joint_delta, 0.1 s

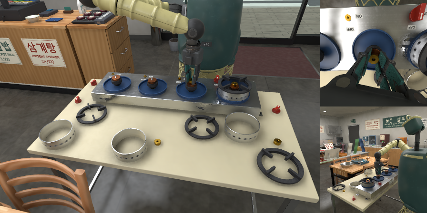R joints 119 37 69 132 -74 -73 -73, 504 -49 148, -1 -1 -100, 31 95 -1, 23. Torso joints 525. Base. Camera 1365 29 665, -75 -22 -62, -23 97 -6

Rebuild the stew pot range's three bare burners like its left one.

R523491476500511523755477 B500500500
